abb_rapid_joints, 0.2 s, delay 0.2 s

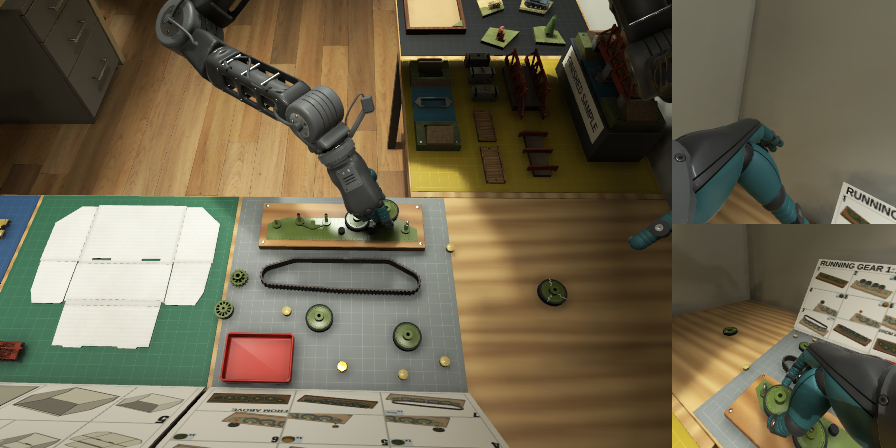R joints 29 50 -48 117 49 -52 47, 483 -102 68, -12 43 -90, 97 25 -1, 28, tips 16 16 124, 15 74 125, 6 44 63, -10 43 56. L joints 57 21 -29 90 15 -73 86, 751 165 371, 59 -51 -63, -73 -67 -15, 96, tips 15 12 123, 21 -106 124, 4 -106 125, -13 -107 122. Torso joints 494. Base. Camera 926 -165 748, -52 -3 -86, -2 100 -2
T_ROB_R: MoveAbsJ [29.4,50.2,-48.4,117.1,49.4,-51.9,47.1], vmax, fine, tool0;
T_ROB_R: g_MoveTo 28.1;
T_ROB_R: Set_thumb [15.6,15.9,124.3];
T_ROB_R: Set_index [14.9,73.7,125.1];
T_ROB_R: Set_middle [6.5,44.4,63.0];
T_ROB_R: Set_ring [-10.0,42.9,55.5];
T_ROB_L: MoveAbsJ [56.9,21.3,-29.4,90.4,14.7,-72.5,85.6], vmax, fine, tool0;
T_ROB_L: g_MoveTo 96.0;
T_ROB_L: Set_thumb [15.0,12.0,123.1];
T_ROB_L: Set_index [21.1,-105.6,124.2];
T_ROB_L: Set_middle [4.0,-106.2,125.3];
T_ROB_L: Set_ring [-12.6,-106.9,121.5];
Set_torso [494.2];
Set_base [0.0,0.0,0.0];

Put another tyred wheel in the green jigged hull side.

T_ROB_R: MoveAbsJ [27.8,50.7,-48.0,115.5,52.3,-48.0,45.2], vmax, fine, tool0;
T_ROB_R: g_MoveTo 12.8;
T_ROB_R: Set_thumb [16.6,33.8,121.3];
T_ROB_R: Set_index [17.0,56.0,121.1];
T_ROB_R: Set_middle [6.5,44.4,62.9];
T_ROB_R: Set_ring [-9.9,42.5,55.8];
Set_base [-0.1,0.0,0.0];
